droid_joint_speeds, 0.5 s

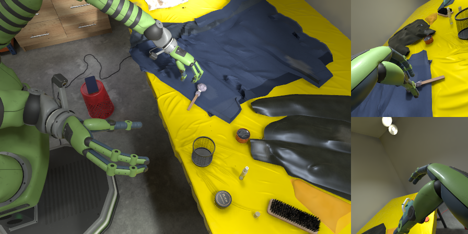R joints 11 -10 26 146 61 -80 9, 507 -373 441, 90 -28 -33, -12 -89 43, 118, tips 15 -28 141, 23 110 144, 6 110 144. L joints -21 52 -19 84 -107 -19 81, 786 45 108, 16 -10 -98, -75 64 -19, 34, tips 15 -17 147, 23 -65 144, 6 -65 143. Torso joints 407. Camera 500 -628 889, 18 53 -83, 94 -33 -1

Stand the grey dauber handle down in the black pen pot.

[0.00, 0.00, 0.00, 0.00, 0.00, 0.00, 0.00, 0.00, 0.000, 0.000, 0.000, 0.000, 0.000, 0.000, 0.000, 0.000, 0.000, -0.23, 0.31, -0.32, -0.34, -0.30, -0.03, 0.20, 0.71, 0.000, 0.000, 0.000, 0.000, 0.000, 0.000, 0.000, 0.000, 0.000, 0.000]
